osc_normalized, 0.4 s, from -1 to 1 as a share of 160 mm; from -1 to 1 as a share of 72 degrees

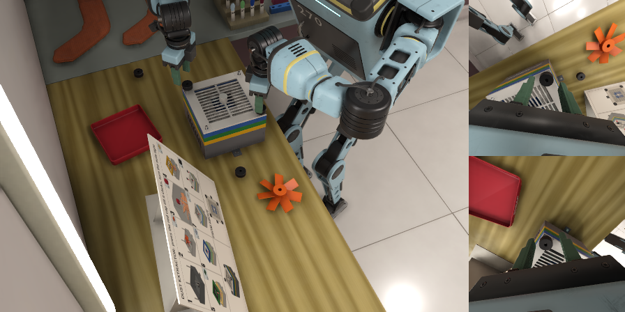R 481 -187 168, 0 -1 -100, -90 -43 0, 48. L 379 40 170, 0 -1 -100, 84 55 0, 48. Base. Camera 1068 720 1240, -39 -44 -81, -76 65 0

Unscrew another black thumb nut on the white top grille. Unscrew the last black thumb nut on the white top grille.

[-0.008, 0.105, 0.008, 0.000, -0.003, -0.085, 0.13, -0.005, -0.001, -0.001, 0.000, 0.000, 0.000, 0.13, 0.000, 0.000, 0.000]
